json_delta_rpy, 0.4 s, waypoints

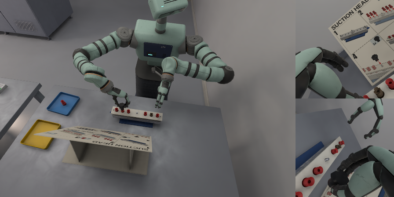R 568 -143 1012, 25 8 -96, -4 100 7, 23, tips 12 20 104, 20 55 105, 5 56 105. L 532 37 1030, 37 -16 -91, -93 -2 -37, 59, tips 13 -3 105, 20 -74 106, 5 -75 105. Base. Camera 936 1 1611, -58 -3 -81, -12 99 6

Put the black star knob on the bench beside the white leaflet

{"right": {"position": {"x": 5.9, "y": -52.9, "z": -5.4}, "rotation": {"roll": 5.4, "pitch": -0.8, "yaw": -28.0}, "grip": 0.11, "thumb": {"thumb_x": 2.7, "thumb_y": 21.8, "thumb_z": -7.0}, "index": {"index_x": -1.9, "index_y": -11.2, "index_z": -3.7}, "middle": {"middle_x": -0.1, "middle_y": -10.2, "middle_z": -3.9}}, "left": {"position": {"x": -11.4, "y": -74.2, "z": -17.3}, "rotation": {"roll": -3.5, "pitch": 0.8, "yaw": -0.4}, "grip": 0.65, "thumb": {"thumb_x": 0.1, "thumb_y": -1.7, "thumb_z": -0.7}, "index": {"index_x": -0.1, "index_y": 0.0, "index_z": -0.1}, "middle": {"middle_x": 0.0, "middle_y": 0.3, "middle_z": -0.1}}, "base": {"forward": -0.1, "left": 0.1, "turn_left": 0.0}}
